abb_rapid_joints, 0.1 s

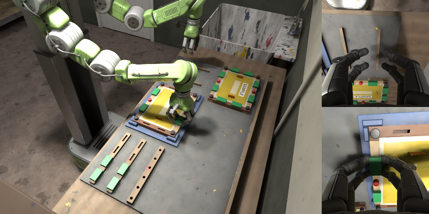R joints -10 20 27 57 133 130 -36, 587 -110 63, 1 0 -100, -100 2 -1, 20, tips 18 -18 146, 18 18 146, -18 18 146, -18 -18 146. L joints 17 -16 65 67 112 157 5, 459 314 130, 0 0 -100, 0 100 0, 30, tips 18 23 146, 18 -23 146, -18 -23 147, -18 23 147. Torso joints 737. Base. Camera 800 -720 813, -31 62 -72, 89 45 0
T_ROB_R: MoveAbsJ [-9.9,20.1,26.7,57.3,132.9,129.9,-35.9], vmax, fine, tool0;
T_ROB_R: g_MoveTo 19.7;
T_ROB_R: Set_thumb [18.3,-17.7,145.6];
T_ROB_R: Set_index [18.4,18.0,145.8];
T_ROB_R: Set_middle [-18.4,18.2,145.6];
T_ROB_R: Set_ring [-18.4,-17.6,145.9];
T_ROB_L: MoveAbsJ [17.0,-15.9,65.1,67.4,111.6,157.4,4.6], vmax, fine, tool0;
T_ROB_L: g_MoveTo 29.7;
T_ROB_L: Set_thumb [18.2,23.2,146.4];
T_ROB_L: Set_index [18.4,-22.5,146.5];
T_ROB_L: Set_middle [-18.4,-22.6,146.5];
T_ROB_L: Set_ring [-18.4,22.7,146.6];
Set_torso [737.3];
Set_base [0.0,0.0,0.0];

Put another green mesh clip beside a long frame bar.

T_ROB_R: MoveAbsJ [-9.9,20.4,25.8,57.1,133.6,128.7,-35.2], vmax, fine, tool0;
T_ROB_R: g_MoveTo 5.1;
T_ROB_R: Set_thumb [18.3,2.6,136.4];
T_ROB_R: Set_index [18.4,-11.5,131.2];
T_ROB_R: Set_middle [-18.4,-11.3,130.9];
T_ROB_R: Set_ring [-18.4,12.4,131.2];
T_ROB_L: MoveAbsJ [17.0,-15.9,65.0,67.3,111.6,157.3,4.6], vmax, fine, tool0;
T_ROB_L: g_MoveTo 30.1;
T_ROB_L: Set_thumb [18.2,23.9,146.7];
T_ROB_L: Set_index [18.4,-23.1,146.1];
T_ROB_L: Set_middle [-18.4,-22.2,146.6];
T_ROB_L: Set_ring [-18.4,22.3,146.6];
Set_base [-0.2,0.0,0.0];
